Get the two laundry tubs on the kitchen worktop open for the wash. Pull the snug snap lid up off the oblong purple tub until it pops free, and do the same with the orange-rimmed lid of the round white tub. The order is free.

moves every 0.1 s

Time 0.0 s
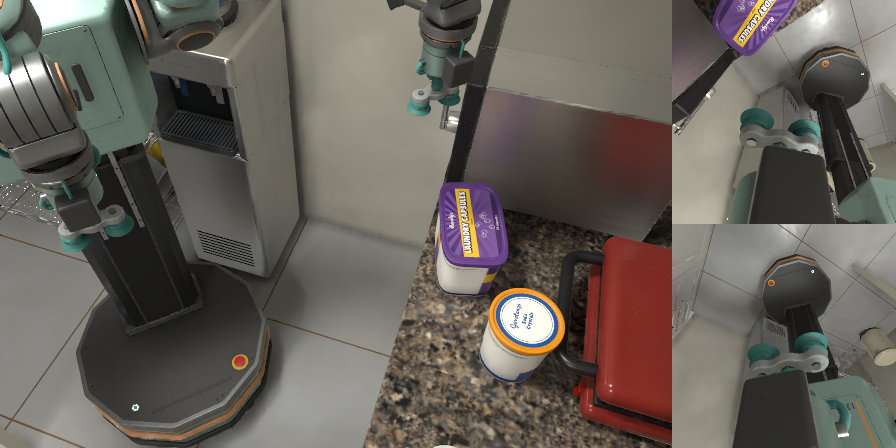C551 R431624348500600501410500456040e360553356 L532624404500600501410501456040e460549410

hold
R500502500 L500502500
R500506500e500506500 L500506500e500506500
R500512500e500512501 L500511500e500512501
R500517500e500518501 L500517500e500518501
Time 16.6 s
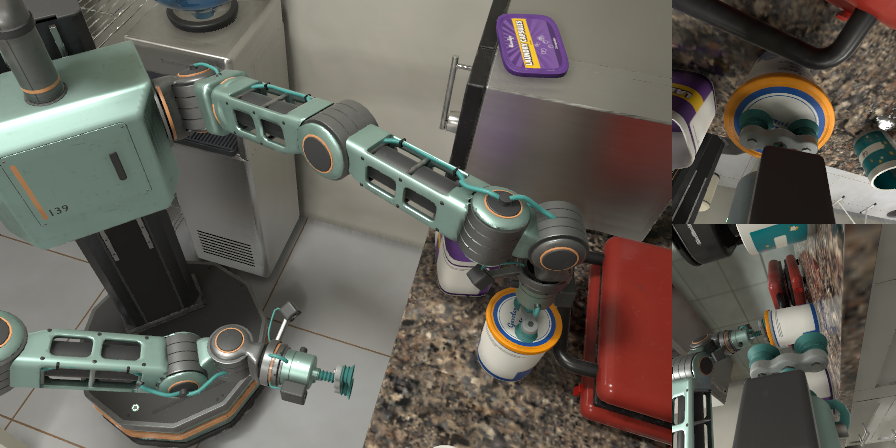C551 R504698335597500476500600500000e380673334 L569683354506600495485496401000e500639401

L495495495
L485493489500502500500
L474492485501505500500
L468494483501506501500
L467495483501506501500
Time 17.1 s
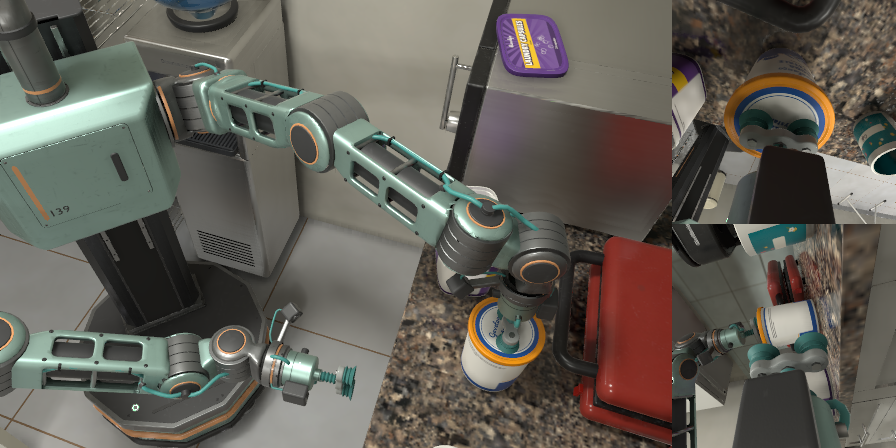C551 R504698335597500476500600500000e380673334 L559682347505600496479497402000e494632399

L468498482501506501500e485489492
L468499482501506502500e485492491
L467499482502506502500
L467498482502506501500
L467498482501506501500
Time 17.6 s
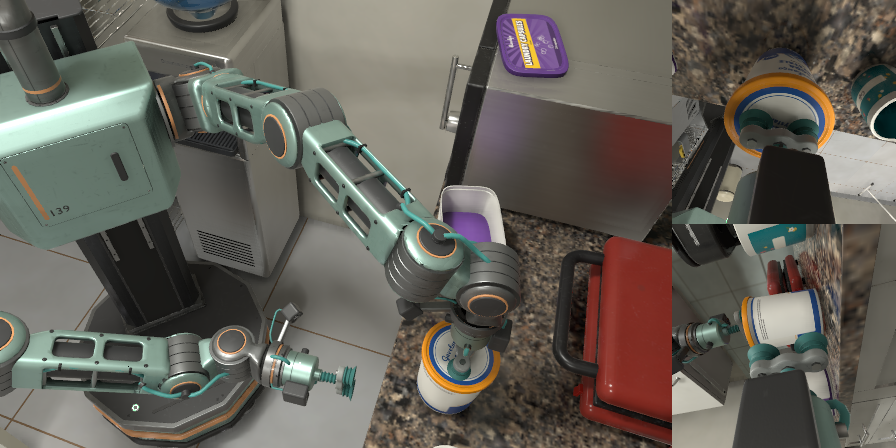C551 R504699335597500476500600500000e380673334 L541682337502600499468499405000e486627395

L469498483501506501500
L472500484501505501500
L476503487500504501500
L487506493500503501500
L496508498500501501530
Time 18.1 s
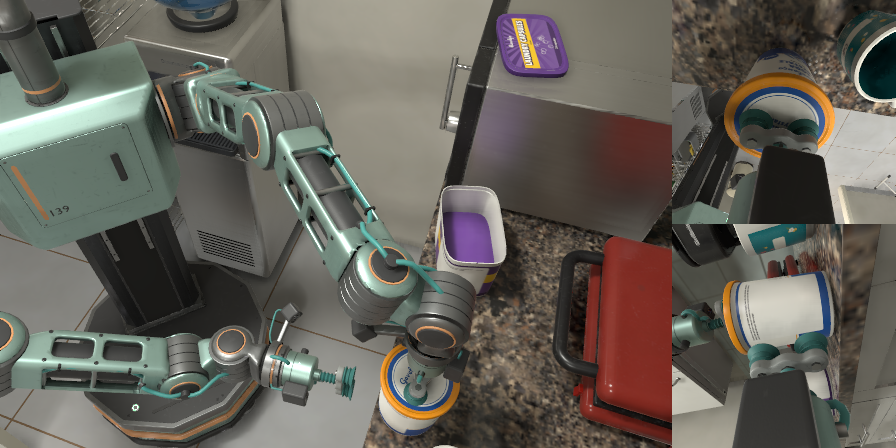C551 R504699335597500476500600500000e380673334 L528683329500600500460500408000e480625392

L500508500
hold
hold
hold
hold
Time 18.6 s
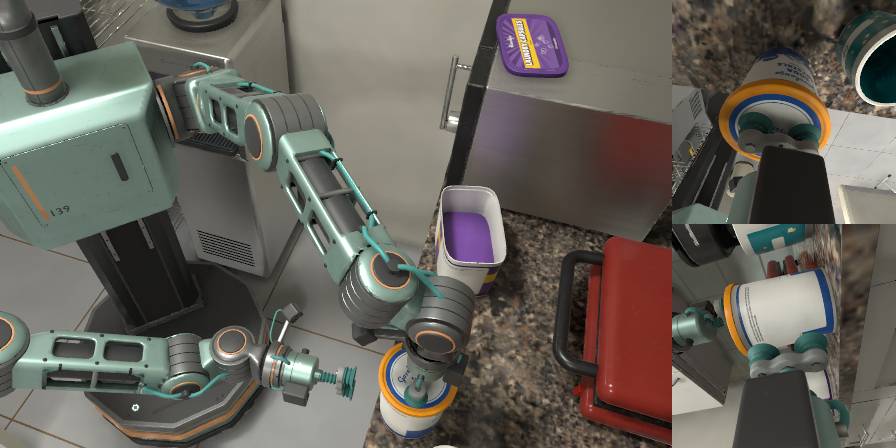C551 R504699335597500476500600500000e380673334 L528685329500600500460500408040e481626392

hold
hold
L500500500
L500488500
L499476501500500500460
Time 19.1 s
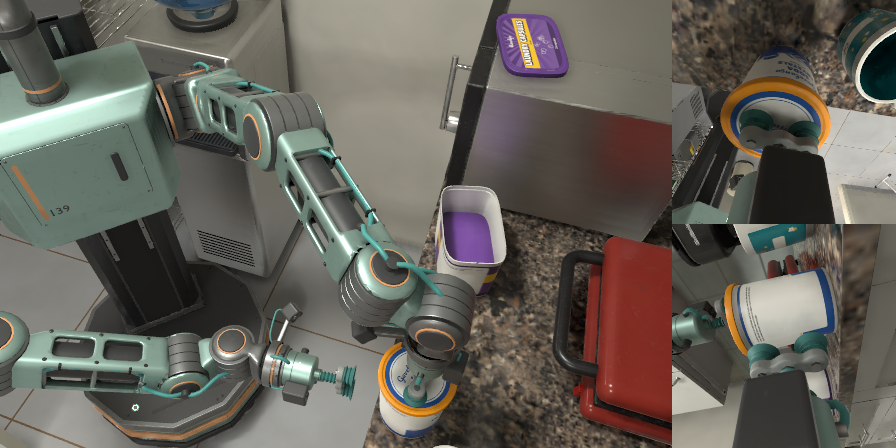C551 R504699335597500476500600500000e380673334 L528684329499600500460500408040e480625392

L497470502
L495471503
L496482502
L499494501
hold
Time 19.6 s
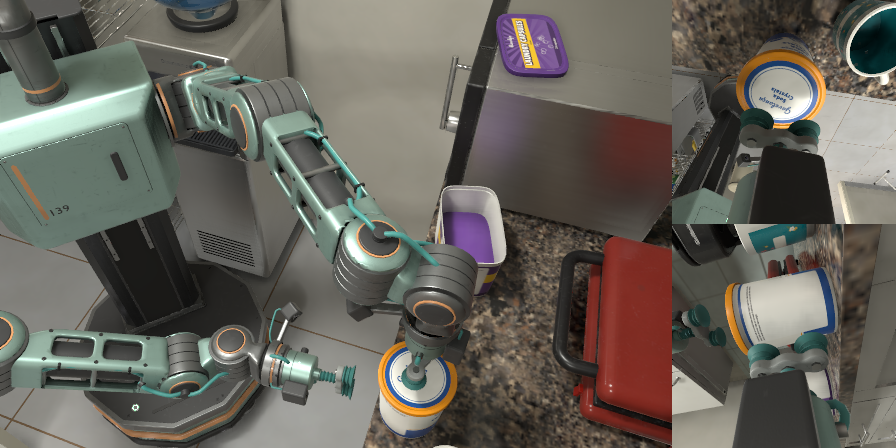C551 R504698335597500476500600500000e380673334 L526671330500600500460500409000e477621392

hold
hold
hold
R511502499 L500501500
R523503498 L501503500
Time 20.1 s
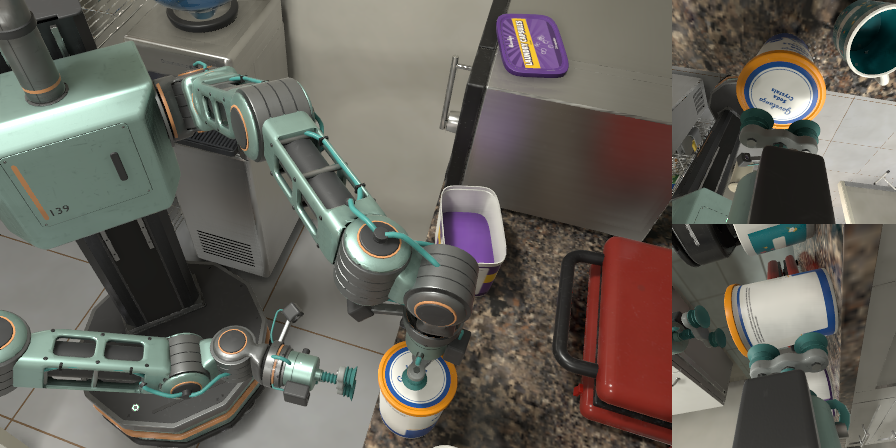C551 R506699335597500476500600500000e382674335 L526671330500600500460500409000e477621392

R526503498 L501505501
R522501496 L501506501
R517500496 L500506501
R513500496 L499507501
R504500498 L500507501
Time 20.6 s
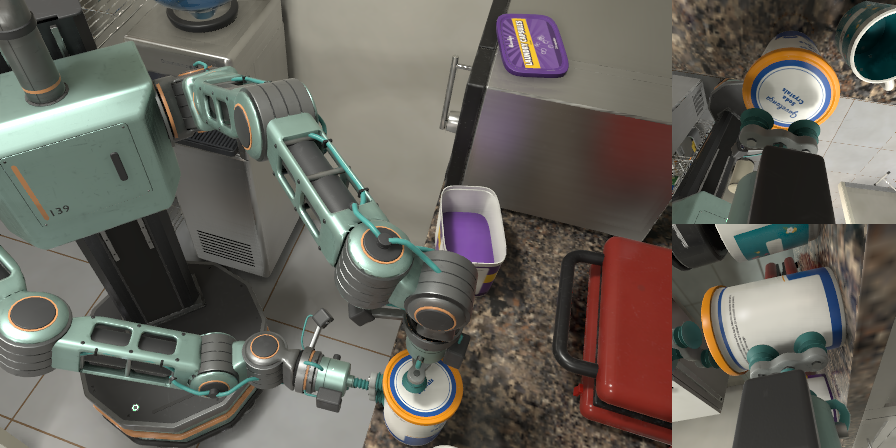C551 R517700333597500476500600500000e391677344 L527675330500600500460500409000e478621393

R497502502 L501507501
R496504501 L501505501
R499505501 L501503500
R500505500 L501502500
hold
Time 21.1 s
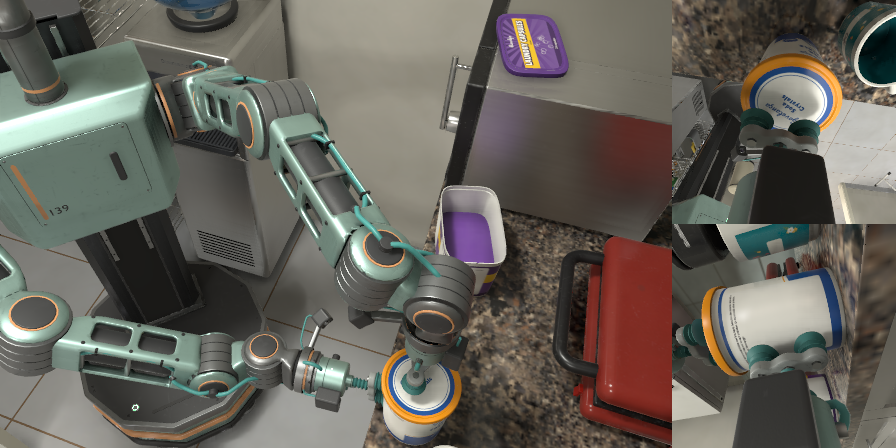C551 R516700333597499476501600499000e390678344 L527677331500600500460500408000e479622393

L501501499
hold
L501501499
L503504496
L504508493
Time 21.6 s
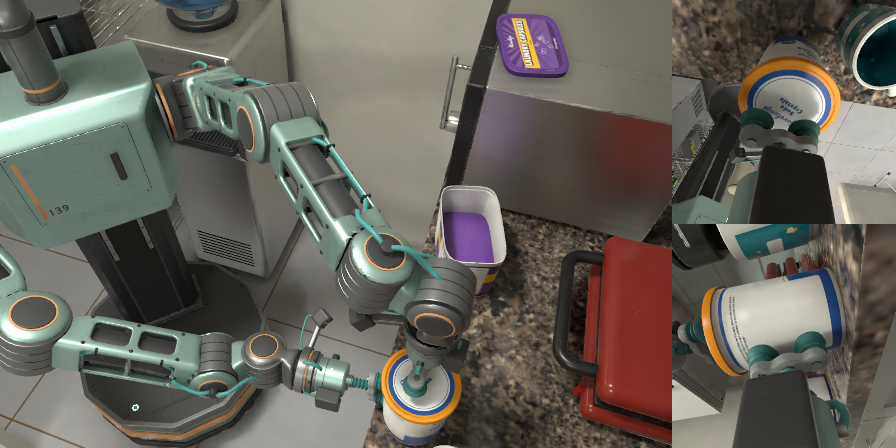C551 R516700333597499475500600499000e390678344 L527678330500600500460500408000e479623392

L504510493e500513492
L503511496e501510495
L502509498
L501506499
L501505499
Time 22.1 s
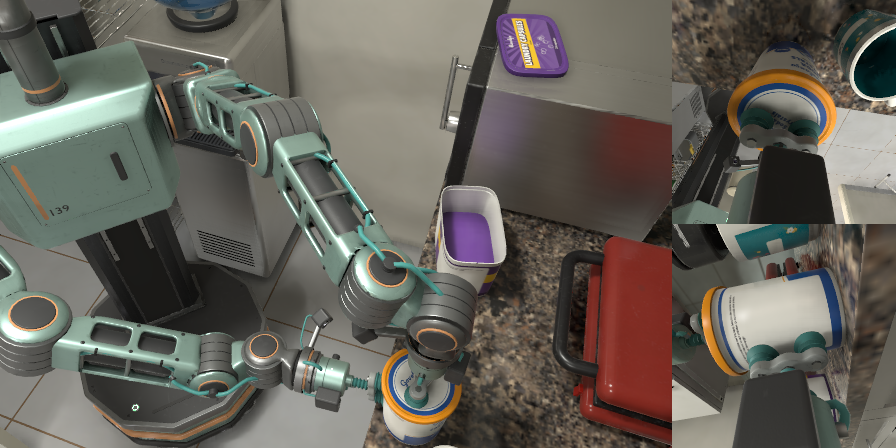C551 R516700333597499475500600499000e390677344 L528682328500600500460500408000e480627390

L501505499
L501503500
L501505500
L502506499
L504507500
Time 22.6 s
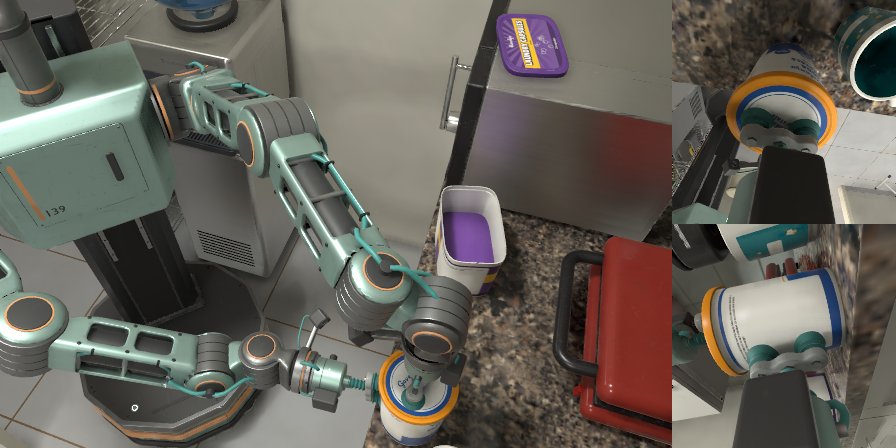C551 R515700333597500476500600500000e391678344 L527683328500600500460500408000e480628391

L505504501
L506501501
L506496501
L506492502
L504492502
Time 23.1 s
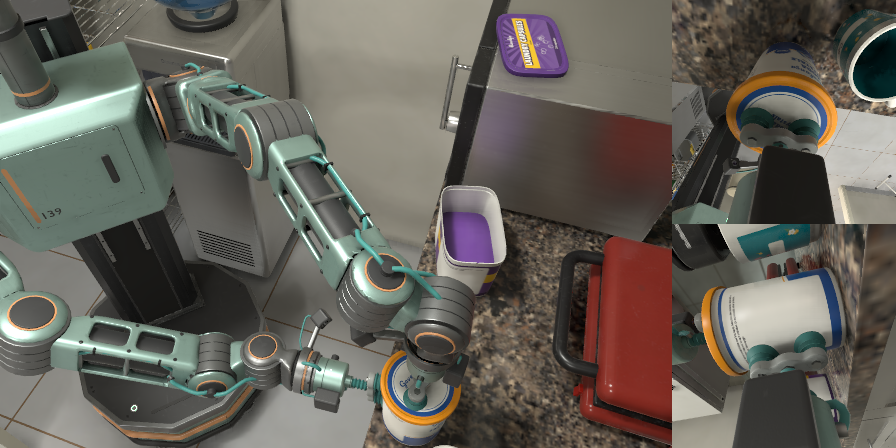C551 R516699333597499476501600500000e392678346 L528683328500600500460500408000e481628391

hold
hold
hold
R497506498 L498490498
R496506498 L497488498
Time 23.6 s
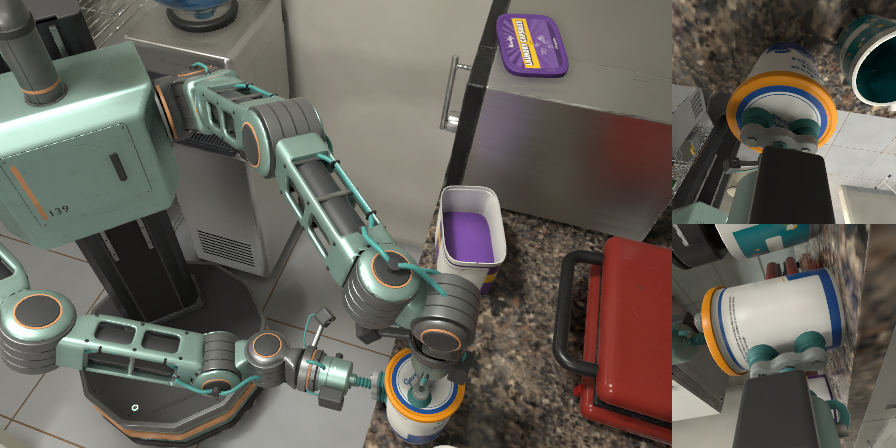C551 R518700334597499475501600499000e391678345 L529683329500600500460500408000e480627391

R495507498 L496487498
R495508499 L497486498
hold
hold
hold
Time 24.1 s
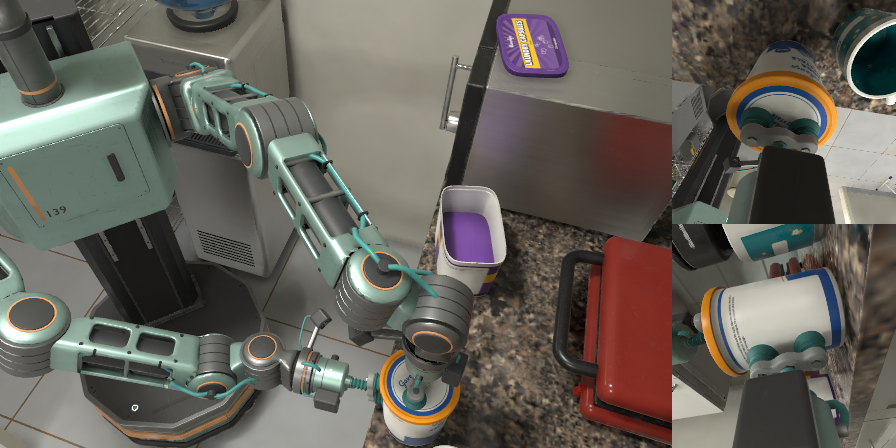C551 R516699333597498475502600500000e391678344 L527682328501600501460501409000e479627390

hold
R502514503 L505490503
R503515503 L505481503
R502516502 L505480502
R501517503 L505483501
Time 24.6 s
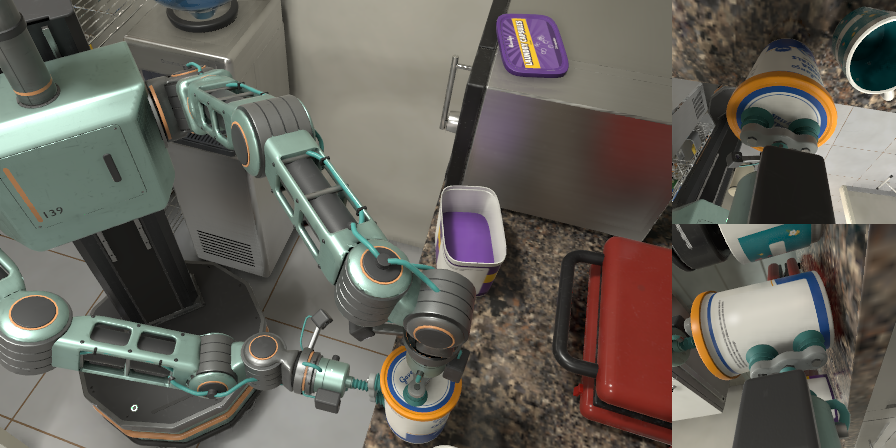C551 R516700333597499475501600500000e392678346 L527679328501600501459501409000e480627391

R500516503 L504486501
R499513502 L502487500
R497513501
hold
hold
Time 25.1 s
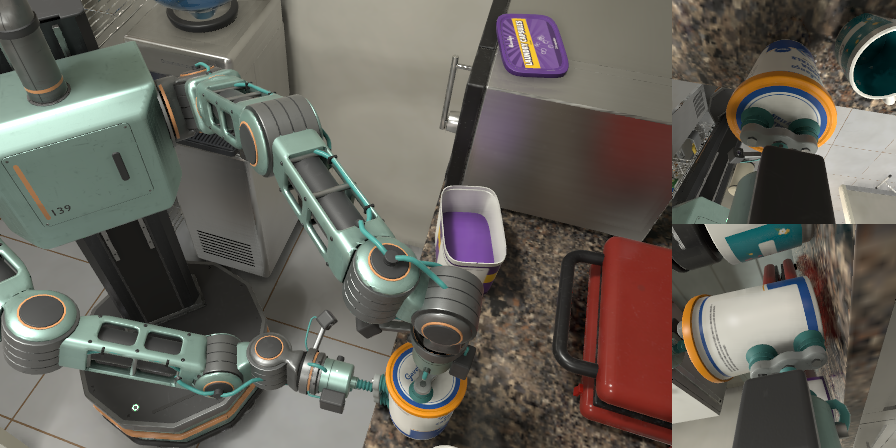C551 R518701333597500475500600500000e391679345 L529679329500600501460501409000e479626390

R497505501500499500530 L496489497
R503503503 L500494499
L502496500
R502504505 L502498501
R495498503 L501501501
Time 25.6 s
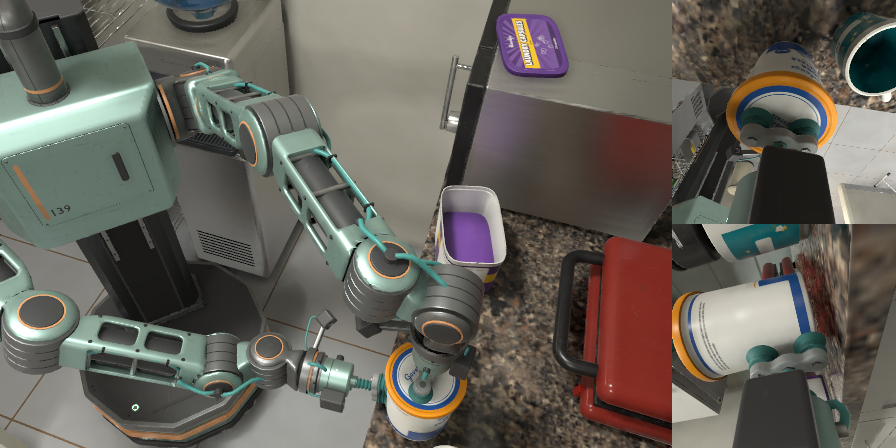C551 R518702334597500476500600500040e391679345 L529678329499600500460500408000e479626390

R487493500500500500460e489495487 L497504499
R485491496e487495486 L496506499
R490492492 L499507500
R500496494 L502510501
R508499497 L502512501
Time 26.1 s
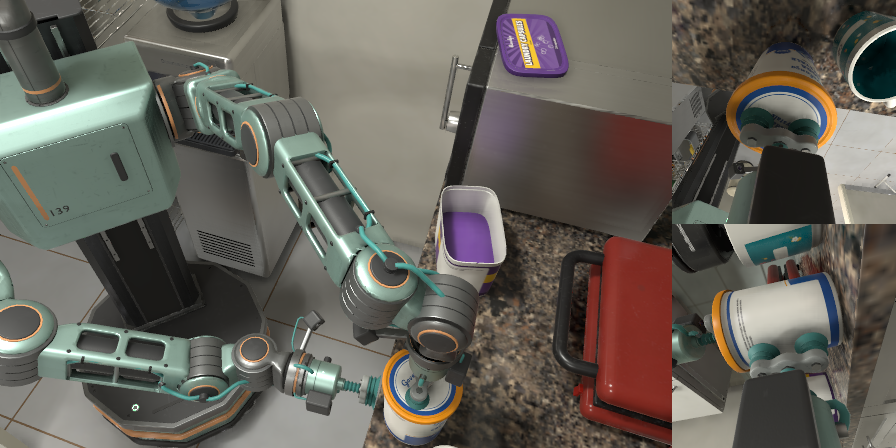C551 R513699332597500476500600500000e387676340 L528682328500600500460500408000e480627390

R511500498
R510500497 L499504500500500500530
R506500498
hold
L500504501500500500500
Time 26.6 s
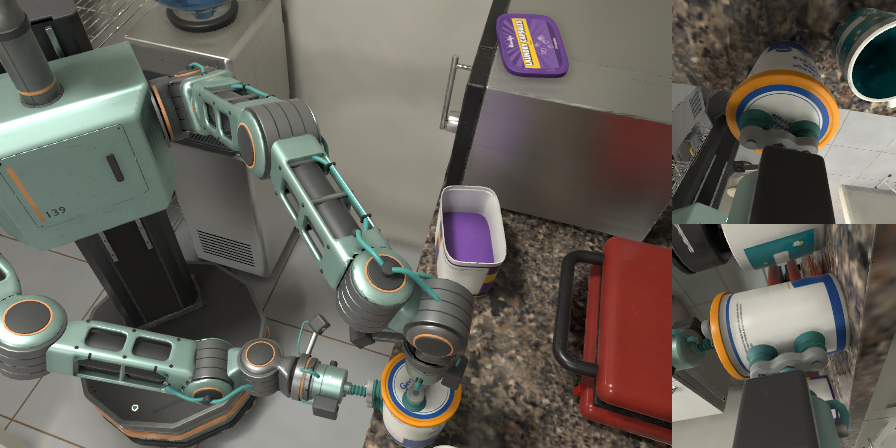C551 R516699330597500476500600500000e390678344 L527684327500600500459500409040e480628391

hold
hold
R498499500 L498499499
R495499498
R495500500 L499500499
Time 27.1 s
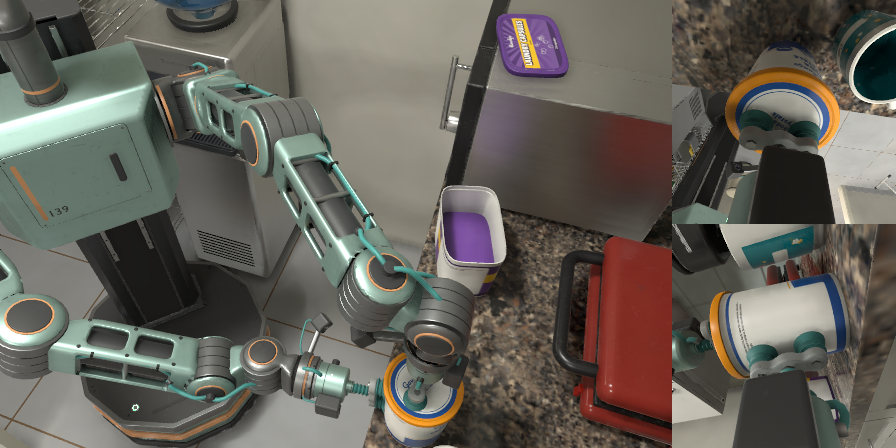C551 R516699331597500476500600500000e390677343 L528684328500600500459500409040e480627391

R498501502 L502495502
R500502502 L502489502500499500460
R500504501 L501487501500495500500
R500505500 L500487500500491500500
R501507499 L501491499500489500500
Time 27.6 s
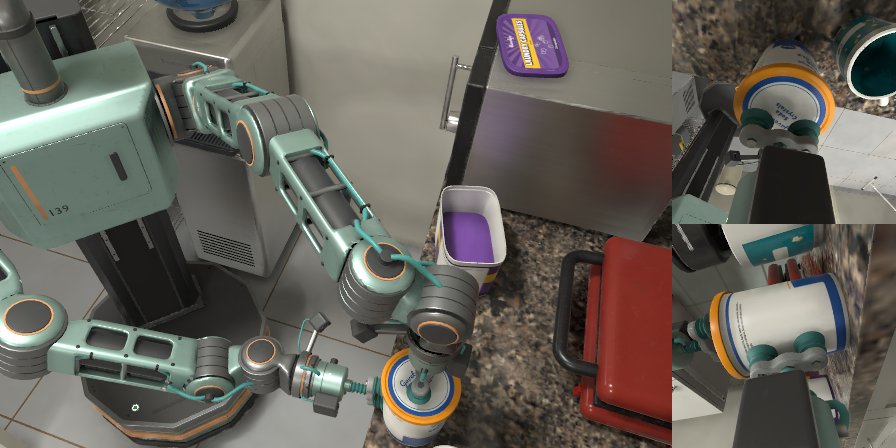C551 R516699331597499476501600500000e389678343 L528678328500600500468500405000e479626390

R501508499 L501496499500489500500
hold
L502501499
hold
hold
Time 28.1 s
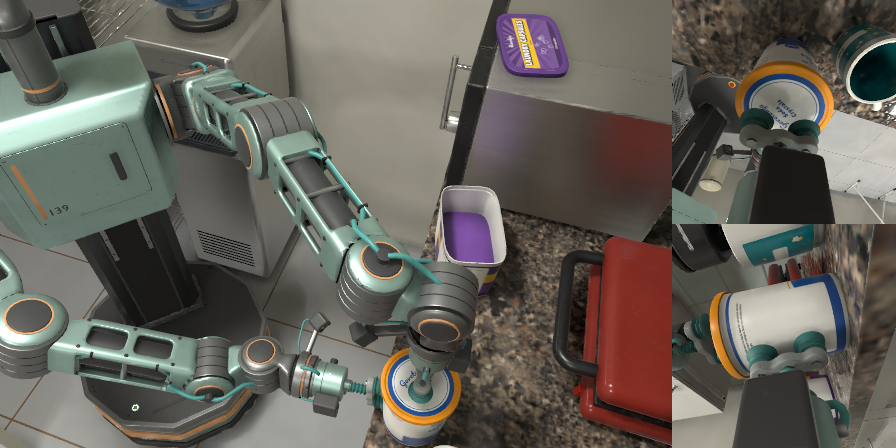C551 R516699331597499476501600500000e389678343 L528677328500600500475500403000e478627389

hold
L502501499500499501500
L502503499
L501508499
L500511498
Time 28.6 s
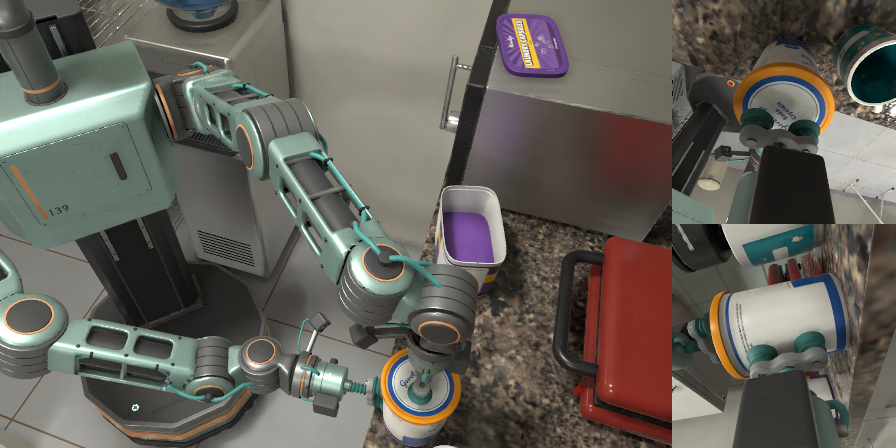C551 R516699331597499476501600500000e389678343 L528679328500600500476500403000e479628389

L501511498e500506497
L502509499e500505498
L502506499
L501505499
L501505499
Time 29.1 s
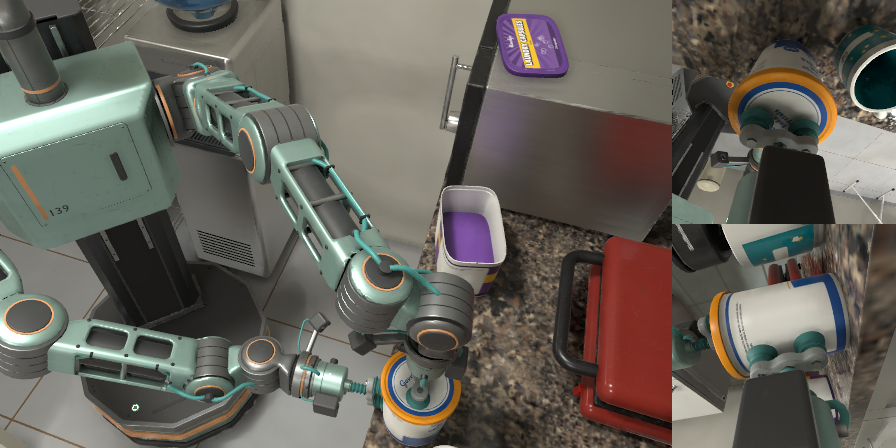C551 R516699331597499476501600500000e389678343 L527682328500600500476499403000e479629389

L502504499
L502503499
L502504499
L504506500
R506508502 L507507502
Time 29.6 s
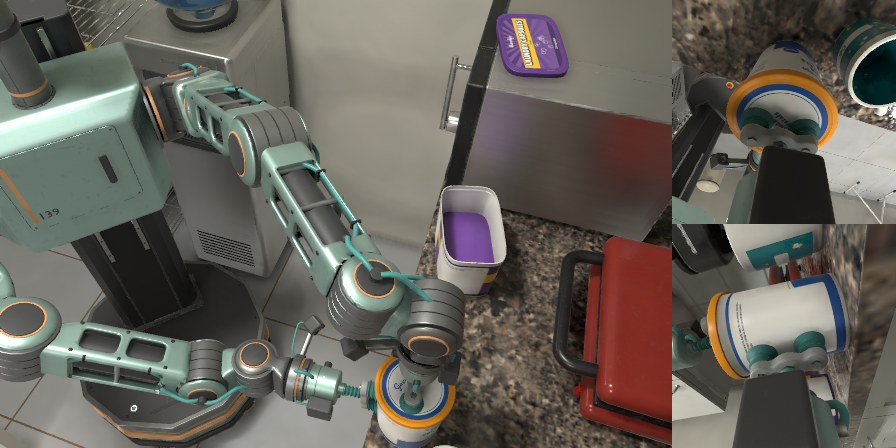C551 R513699330597499476501600500000e391679344 L525682327500600500476500403000e481630389

L511509504
L513508506
L514504506
L514500505
L512496504
